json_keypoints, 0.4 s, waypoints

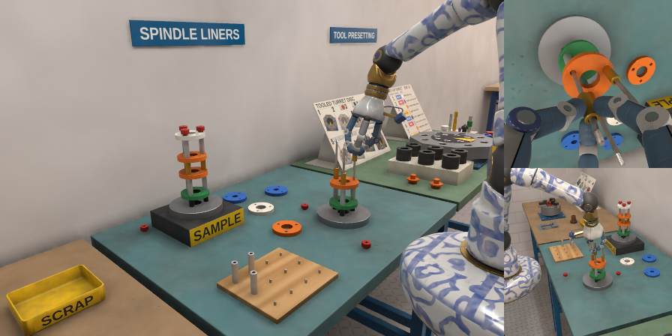R 473 -134 1022, 16 27 -95, 49 81 31, 9, tips 0 -11 146, 12 7 146, -11 7 146. Base. Camera -79 755 1289, 71 -64 -29, -68 -73 -4
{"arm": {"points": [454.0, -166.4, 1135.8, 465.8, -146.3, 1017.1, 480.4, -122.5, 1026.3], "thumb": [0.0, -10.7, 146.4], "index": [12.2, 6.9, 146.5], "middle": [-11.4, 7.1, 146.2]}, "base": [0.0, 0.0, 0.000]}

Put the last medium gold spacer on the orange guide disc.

{"arm": {"points": [443.2, -184.1, 1088.9, 468.4, -142.1, 978.9, 477.4, -127.1, 988.5], "thumb": [0.0, -5.8, 144.1], "index": [5.1, 3.4, 143.7], "middle": [-6.4, 3.8, 143.6]}, "base": [0.0, -0.3, 0.000]}
